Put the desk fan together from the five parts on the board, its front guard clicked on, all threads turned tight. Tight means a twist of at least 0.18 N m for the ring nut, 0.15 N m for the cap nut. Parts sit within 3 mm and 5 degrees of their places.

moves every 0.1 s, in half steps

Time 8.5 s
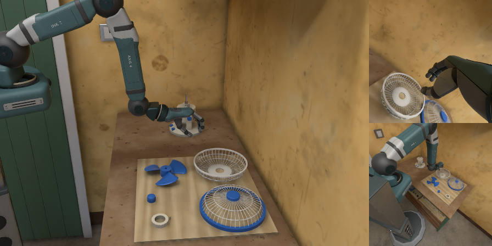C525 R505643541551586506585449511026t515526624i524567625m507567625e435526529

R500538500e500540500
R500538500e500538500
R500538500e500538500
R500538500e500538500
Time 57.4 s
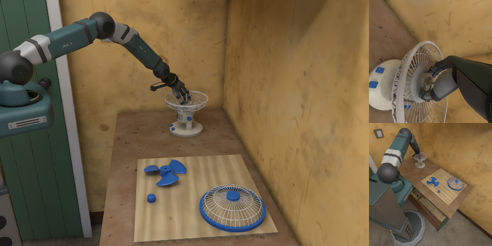C525 R497654644548587489524500597049t515515625i523579626m507579625e418550574

R506498500508528528500t500506499i500497499m500496499
R513498500523562554500t500508499i500497499m500495499
R516498497533584564500
R513498494544594560500t500509499i500496500m499494499
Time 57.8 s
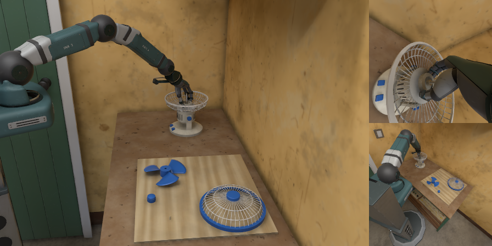C525 R497654644517598490556499583046t515516624i524577625m507578625e420554574

R511500491551596551500t500508499
R505502488561596540500i500497500m500495499
R501504486567590532500t500505500i500498500m500497500
R498504486566574522500t500502500i500499500m500499500
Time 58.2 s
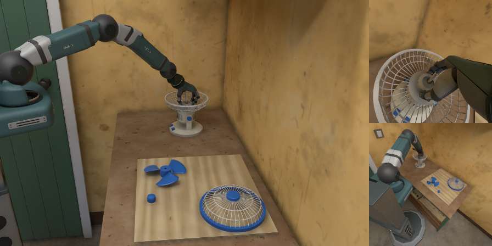C525 R498654643492597523593499537046t514516624i524577625m506578625e422552571

R498502489553552513500t501499500i500501500m500501500
R500500497513512502500t501497500i500503500m500503500
R502498506472474495500t501497500
R500498513442440484500
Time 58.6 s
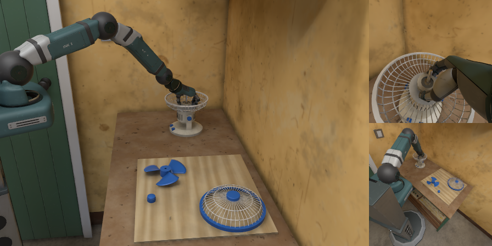C525 R498654643493590543599500516051t515514625i524579626m506581625e422551570

R499496514434418475500i500502500m499500500
R495496512435408464500m500499500
R492498509442404457500m501500500
R488500508452404447500m501500500
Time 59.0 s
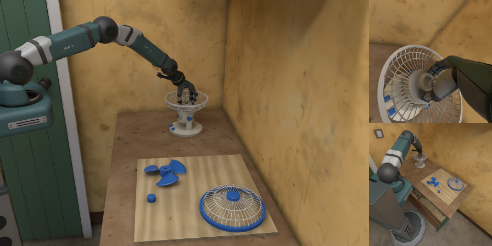C525 R497654643505600497570499571053t515513625i524581626m506581625e421555573

R487504503459408437500t500503500i500496500m500496500
R487502500471424438500t500504500i500498500m500498500
R490502501481448450500t500503500i500497500m500497500
R497502500495488488500t500503500i500499500m499500500
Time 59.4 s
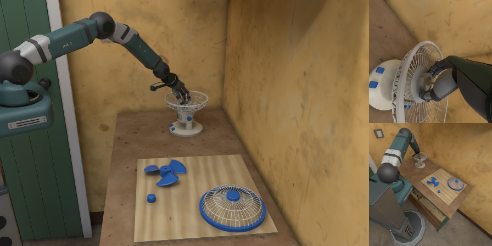C525 R497654644548587489524499597049t515515625i524579626m507579625e418550575

R507500499508526528500t500507499i499497499m500498499
R513498500523562554500t500508499i500496500m500497500
R514498498533584564500t501510499i499495500m500495500
R513498494544594560500i499494500
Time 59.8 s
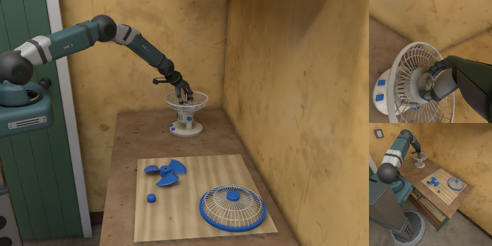C525 R497654644516598490556499583046t515517624i524578626m506578625e420554574

R511500491551596551500t501508499m500496499
R508502488561596540500t501506499i500497499m500498499
R504502486567590532500t501504500i500498500
R500502487565574521500t500502500i500499500m500499500
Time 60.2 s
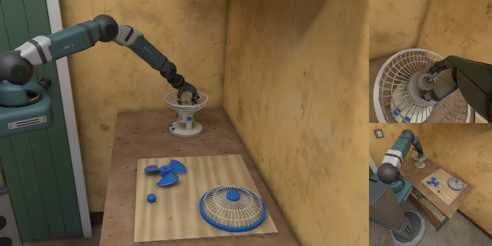C525 R498654643491595530595499530046t515516624i524578626m506577625e422552571

R498502489553552513500t500499500i500501500m500501501
R499500496513512502500t500497500i500503500m500503501
R501500504472474495500t500497500i499503500m500504500
R502498511444440484500
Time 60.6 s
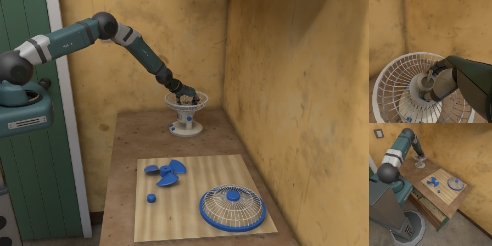C525 R498654643493590542599500517051t515514624i524581626m506579625e422551570

R500498513434420475500i500501500
R496496514435408464500t500499500
R491498511441404456500
R488500508450404445500
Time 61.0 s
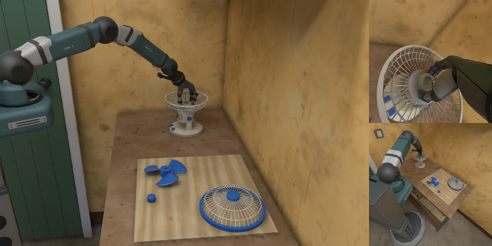C525 R497654644505600497571499571054t515513625i524582626m506582625e421555573

R487504503458408439500t500504500i500496500m500496500
R487502500469424439500i500498500m500498500
R490500501481448450500i500496500m500496500
R497500500495488488500i500499500m500499500
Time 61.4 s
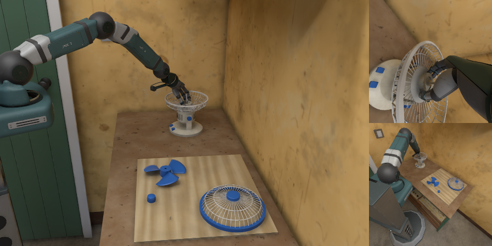C525 R497654644548587489524500597049t515515625i524579626m506580625e418550574

R506500500508528528500t500506499i500498499m500497499
R513500500523562554500t501508499i500497499m500496499
R513498497533582564500
R512498495544594560500t502509499i499496500m500495500
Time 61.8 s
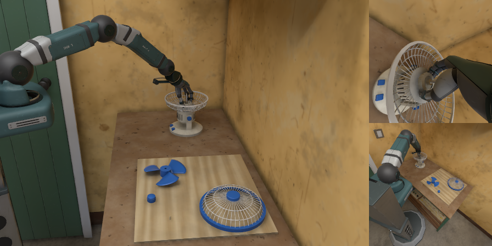C525 R497654643516598490556499583046t514516624i524578625m506578625e420554574

R509500492551596551500
R507500489561596540500
R502502487569592531500t502506500i500497500m500498500
R500502487565574521500t501502500i500499500m500499500
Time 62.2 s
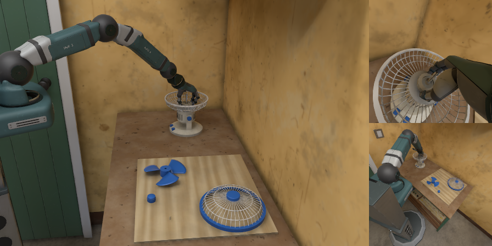C525 R498654643491595530596499530046t514516624i524577626m506577625e422552571

R498502491553552513500t500499500i500501500m500501500
R499500498513512502500t500497500i500503500m500503500
R502500506472474495500i500503500m500503500
R502500511442440484500t501498500
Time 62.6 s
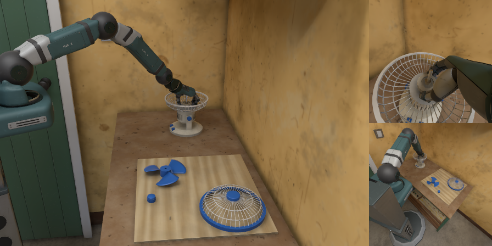C525 R498654643493590542599500517051t513514624i524580626m506580625e422551570

R499498514434420475500
R495498512436408465500
R492498509442404457500i500501500
R488500508450404445500t501500500
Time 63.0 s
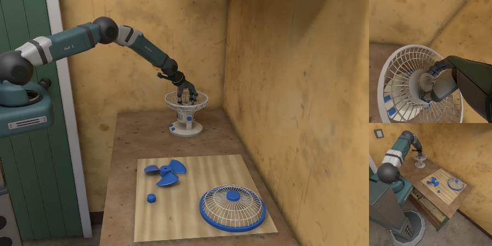C525 R497654643504600496570499571053t514513624i524581626m506581625e421555573

R485500505459408437500t501501500i500500499
R487500500471424438500t501505500i500497500m500498500
R492500499481448450500t501503500i500496500m500497500
R499502498495488488500t501503500i500498500m500498500
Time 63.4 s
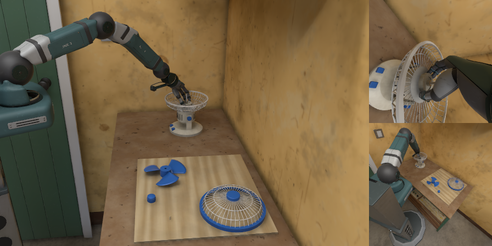C525 R497654644548587488524500597049t515515624i524579625m506579625e418550574

R506500500508526528500t500507500i500497500m500497500
R513500500523562554500t500509499i500496499m500497499
R513500497533584564500
R512500495544594560500t501509499i499495500m500495500
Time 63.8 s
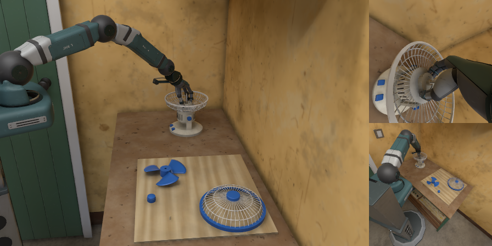C525 R497654643517598490556499583046t514517624i524578625m506578625e420554574

R509500492551596551500t502507499i499496500m500495500
R507500489561596540500t502506499m500496500
R502502487569592531500t501504500i500498500m500498500
R500502487565574521500t500502500i500499500m500499500
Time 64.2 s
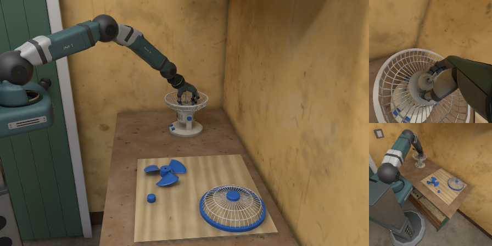C525 R498654643492595530595499530046t514516624i524578625m506578625e422552571

R498502489556554513500t500499500i500501500m500501500
R499500493534530505500t500497500i500503500m500503500
R499500496i500504500m500503500
R500500500503502500500i500502500
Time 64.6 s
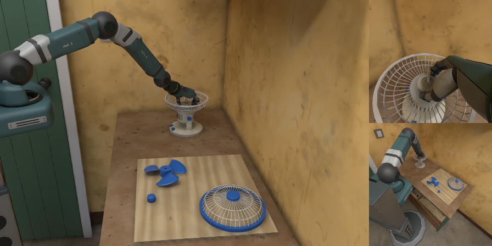C525 R498654643498583555600500505051t514514624i524580626m507581625e422550570

R500500500t501498500
hold
R500500500496496501500
R501500504477482498500
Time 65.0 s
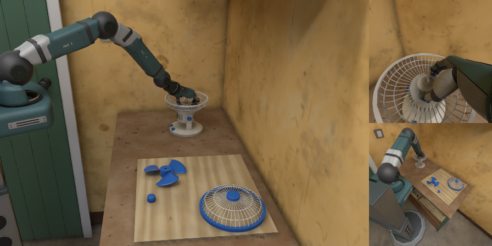C525 R497654643497584555600500505054t515512624i524581625m507582625e422550570

R502500509458462494500
R502500511442438484500
R500498513434420475500
R496498514436408465500
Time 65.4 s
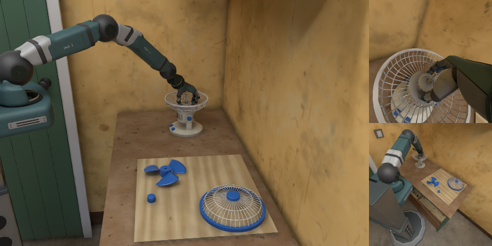C525 R498655643492598518590499543054t515512624i524581625m507582625e422553572

R491498511444404456500
R488500508450404445500
R487500503459408437500t500504500i500496500m500496500
R487502500469424439500t501505500i500498500m500498500
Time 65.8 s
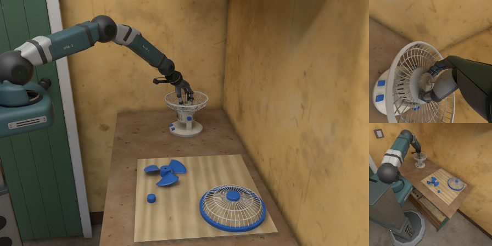C525 R497654644522597488550499587054t515512624i524581626m507582625e419553574

R489500499481448450500t500504500i500497500m500496500
R499500498495488488500t500503500m500499500
R508500501508526528500t500507499i500497499m500497499
R514500501523562554500t500509499i500496500m500496499
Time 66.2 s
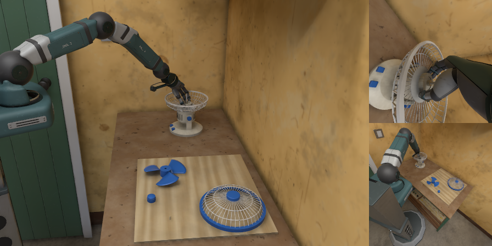C525 R497654644546588488526500597048t516515625i524578625m507579626e418551574

R514500498533584564500
R512500495544594560500t501510499i499495500m500496500
R511502491551598551500t501509499
R507502486561596540500t502507499i499497499m500498499
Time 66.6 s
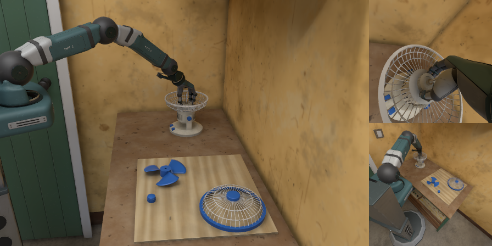C525 R497654644501600500575500566046t515516624i524577626m507577625e421555573

R504502486569592531500t501504500i500498500m500499500
R500500487566574522500t500501500i500499500
R498500489553552513500t499499500i500501500m500501500
R500500497513512502500t499497500i500503500m500503500
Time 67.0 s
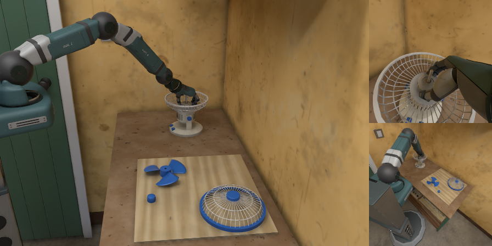C525 R497654643495587550600500510048t515516624i524579626m507578625e422550570

R501500504472474495500t500497500m500503500
R502500511442440484500t500497500
R500500513432418476500t500499500i500502500
R496498511435408464500
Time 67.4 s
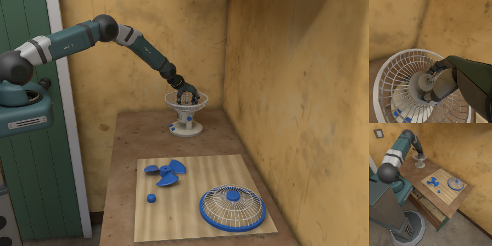C525 R498655643492598518590499543053t515513624i524581626m507581625e422554572

R492498509444404456500i500501500
R488498508452404447500
R485500505458408439500t500504500i500495500m500496500
R486500502469424439500i499498500m499498500
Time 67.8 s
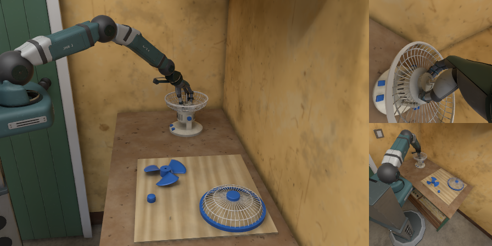C525 R497654644528595487543499590052t515513624i524581626m507580625e419553574

R490500501481446450500i500496500m500497500
R499502498497488487500t500503500i500499500
R506500500509528526500t500507499i500497499m500496499
R513500500523562554500t501509499i500497499m500495499
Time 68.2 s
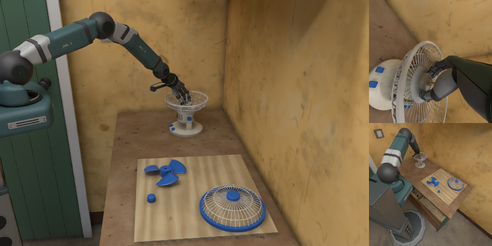C525 R497654644541590488531499595048t514516624i524578626m507579625e418551574

R514500498533582564500
R512500495544594560500t502509499i499496500m500495499
R509502492551596551500t502508499
R507502489561596540500t502507500i499497500m500496500
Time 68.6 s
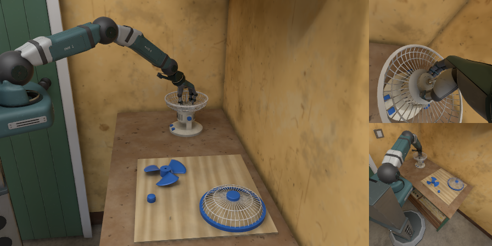C525 R498654643497600505581499559045t514516624i524577625m506577625e421555573

R502502487567590532500t502505500i500498500m500498500
R500500487566574522500t501502500i500499500m500499500
R498500491553552513500t500499500i500501500m500501500
R499500498513512502500t500497500i500503500m500503500
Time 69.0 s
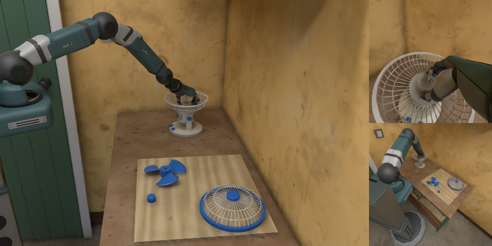C525 R498654643495587549600500510047t513515624i524578626m506578625e422550570

R501500504472474495500i500503500m500503500
R502500511444440484500
R499500514434418475500
R495500512435406464500t501499500i500501500
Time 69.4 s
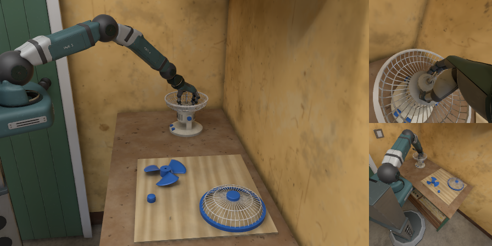C525 R498655643493598518590499543052t513513625i524580626m506581625e422554572

R492498509442404457500
R488498508452404447500
R487500503459408437500t501504500i500497500m500497501
R487500500471424438500i500498500m500499500
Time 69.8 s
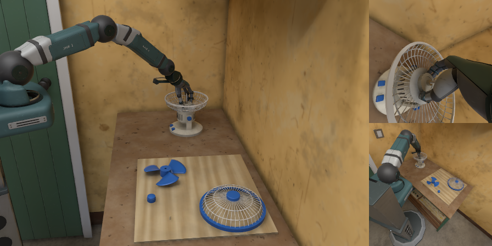C525 R497654644529595487543499590052t514513625i524580626m506580625e419553574

R489500499481448450500i500497500m500497500
R497500500495488488500t501503500
R506500500508526528500t501507499i500496499m500497499
R513500500523562554500t501509499i500495499m500496499
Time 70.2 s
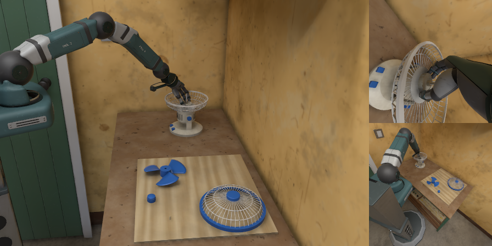C525 R497654644541590487530500595047t515516625i524579625m506578625e418551574

R516502497533584564500t501509498i499494499m500495499
R513502494544594560500t501508499
R511502491551596551500t501507499i499495500m500496500
R505500488561596540500i500496500m500497500
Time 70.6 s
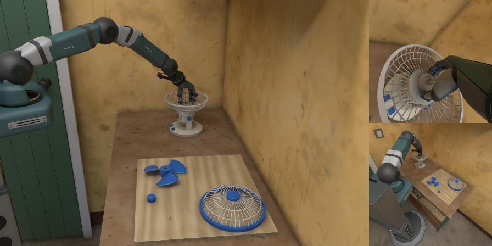C525 R498655643497600505581500559046t515517624i524578625m507577625e421555573

R501500486569590531500t501505500i500497500m500498500
R500500487565574521500t500502500i500499500m500499500
R498500489553552513500t500499500i500501500m500501500
R500500497513512502500t500497500i500503500m500503500
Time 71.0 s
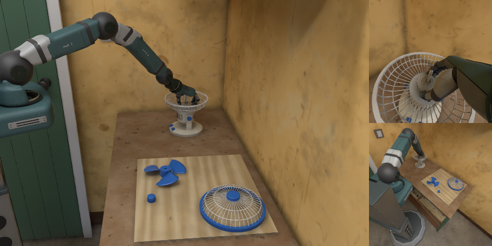C525 R498654643495587549600500510047t514516624i524578625m507579625e422550570

R502500506472474495500
R502500511443440486500
R499500514432420476500
R495500512435408464500
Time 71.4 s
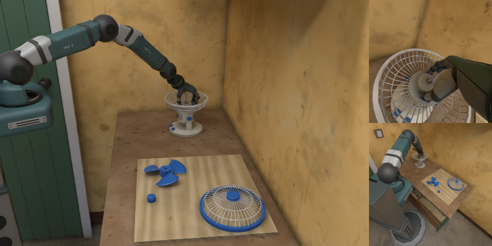C525 R498655643492598518590499543052t514513624i524581625m507581625e422554572

R492498509444404456500t500499500
R488498508450404445500
R485498505458408439500t501501500
R486500502469424439500t501506500i500498500m500498500
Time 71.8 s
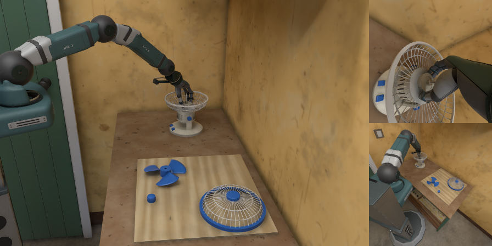C525 R497654644529595487543499590053t514513624i524581625m507581625e419553574

R490500501481448450500t501503500i500497500m500497500
R499500498497488487500t500504500i500498500m500498500
R508500501509528526500t500507500i500497500m500498500
R513500500523562554500t500509499m500497499
